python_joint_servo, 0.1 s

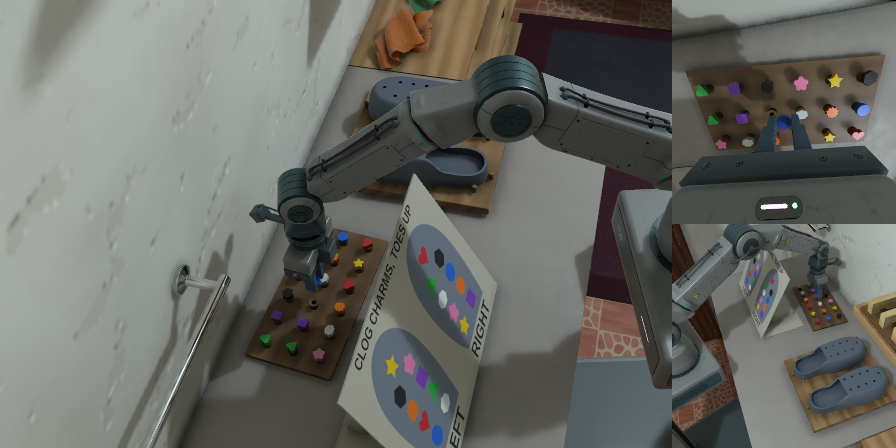R joints 4 58 6 67 -6 55 23, 711 -4 63, 0 0 -100, -34 -94 0, 20. Torso joints 592. Base. Camera 565 863 1272, 7 -63 -77, -100 -1 -8
arm.servo_j([0.063, 1.007, 0.107, 1.172, -0.109, 0.965, 0.399])
arm.gripper.move(0.020)
torso.move(0.592)
base.move(0.000, 0.000, 0.000)

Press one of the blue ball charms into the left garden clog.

arm.servo_j([0.148, 0.951, 0.109, 1.249, -0.110, 0.945, 0.316])
arm.gripper.move(0.017)
